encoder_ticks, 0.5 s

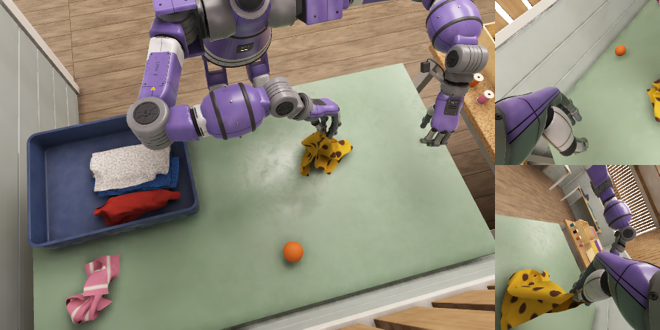R joints 121 24 -85 116 83 -47 -20, 413 129 235, 39 21 -90, -32 94 8, 0, tips 11 45 124, 21 47 125, 1 50 127, -12 47 122. L joints 60 93 -30 104 97 -56 -10, 470 426 192, -1 3 -100, -94 35 2, 32, tips 15 -24 124, 21 -70 125, 4 -71 125, -13 -71 122. Torso joints 405. Base. Camera 766 -184 1040, -36 10 -93, 25 97 1
3425,2324,1080,3372,2998,1509,1820,0,11,45,124,21,47,125,1,50,127,-12,47,122,2734,3101,1708,3227,3154,1411,1932,32,15,-24,124,21,-70,125,4,-71,125,-13,-71,122,405,0,0,2048

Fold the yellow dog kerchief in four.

3356,2409,1064,3401,3024,1536,1743,0,18,73,112,19,32,117,5,40,121,-12,47,122,2734,3100,1708,3227,3153,1410,1933,32,15,-23,124,21,-71,125,4,-71,125,-13,-71,122,405,0,0,2048
